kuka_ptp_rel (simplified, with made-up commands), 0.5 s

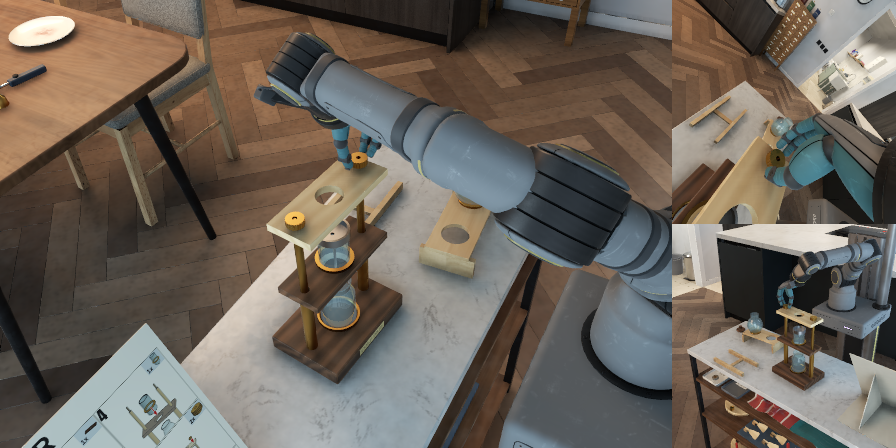R joints 116 -49 96 85 13 82 83, 482 -11 308, 1 0 -100, -13 -99 0, 27, tips 12 20 104, 18 60 105, 3 59 104. Torso joints 574. Base. Camera 117 589 843, 41 -60 -69, -85 -52 -5

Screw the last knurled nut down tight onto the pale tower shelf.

PTP_REL {A1 -34.60, A2 30.65, A3 -23.09, A4 21.71, A5 -13.16, A6 -35.30, A7 -44.35}
GRIP(31.7)
SET_thumb({thumb_x 0.0, thumb_y -1.3, thumb_z 0.0})
SET_index({index_x 0.0, index_y 1.2, index_z 0.0})
SET_middle({middle_x 0.0, middle_y 1.5, middle_z 1.1})
